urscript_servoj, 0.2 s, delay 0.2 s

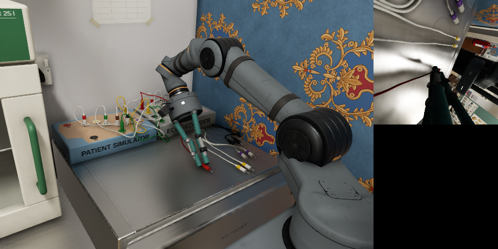R joints 39 -38 62 57 -46 132 -15, 470 -90 20, -69 5 -72, -43 -84 34, 13. Torso joints 687. Camera -55 392 451, 72 -56 -41, -60 -80 5
servoj([0.6816, -0.6677, 1.0903, 0.9874, -0.7949, 2.2994, -0.2616])
rq_move(229)
set_torso([0.687])

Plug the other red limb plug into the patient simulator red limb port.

servoj([0.8756, -0.9178, 0.8828, 1.0277, -0.6923, 2.1776, -0.1828])
rq_move(241)
